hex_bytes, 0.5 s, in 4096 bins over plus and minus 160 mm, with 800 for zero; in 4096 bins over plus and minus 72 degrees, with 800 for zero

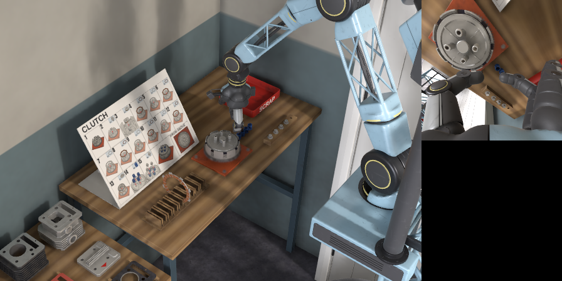R 95 1386 1737, -1 100 5, -14 -6 99, 29, tips 0 -27 158, 30 114 166, 0 25 160, -30 124 157. Base. Camera 1486, 1 65 76, 100 -1 0

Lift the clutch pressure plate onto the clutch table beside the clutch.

9E857378B8167D5C27CF580080080080080F7F7800800800800800800800800800
